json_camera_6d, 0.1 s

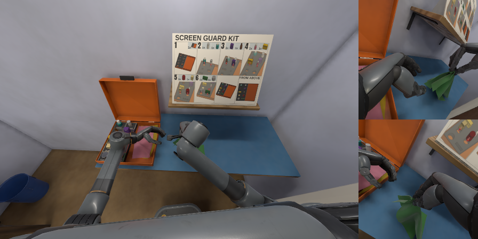R 16 90 618, -11 64 76, -3 -77 64, 0, tips 16 37 125, 24 51 125, 6 50 125, -13 47 121. L -103 106 681, 88 46 15, -28 74 -61, 40, tips 17 -19 124, 26 -75 125, 6 -75 124, -15 -76 121. Base. Head -5 50. Camera 718, 0 -64 -77
{"right": {"position": [0.016, 0.090, 0.618], "rotation": [-0.993, -0.052, -0.104, -0.027, -0.766, 0.642], "gripper": 0.000, "thumb": [0.016, 0.037, 0.125], "index": [0.024, 0.051, 0.125], "middle": [0.006, 0.050, 0.125], "ring": [-0.013, 0.047, 0.121]}, "left": {"position": [-0.103, 0.106, 0.681], "rotation": [0.389, -0.496, -0.776, -0.282, 0.738, -0.613], "gripper": 0.040, "thumb": [0.017, -0.019, 0.124], "index": [0.026, -0.075, 0.125], "middle": [0.006, -0.075, 0.124], "ring": [-0.015, -0.076, 0.121]}, "base": [0.000, 0.000, 0.000], "head": [-0.087, 0.874]}

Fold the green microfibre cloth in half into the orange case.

{"right": {"position": [0.016, 0.090, 0.618], "rotation": [-0.993, -0.053, -0.105, -0.027, -0.766, 0.642], "gripper": 0.000, "thumb": [0.017, 0.049, 0.121], "index": [0.023, 0.043, 0.122], "middle": [0.006, 0.047, 0.123], "ring": [-0.012, 0.047, 0.121]}, "left": {"position": [-0.104, 0.106, 0.681], "rotation": [0.390, -0.495, -0.777, -0.283, 0.738, -0.612], "gripper": 0.040, "thumb": [0.017, -0.018, 0.124], "index": [0.026, -0.075, 0.125], "middle": [0.006, -0.075, 0.124], "ring": [-0.015, -0.076, 0.121]}, "base": [0.000, 0.000, 0.000], "head": [-0.085, 0.873]}
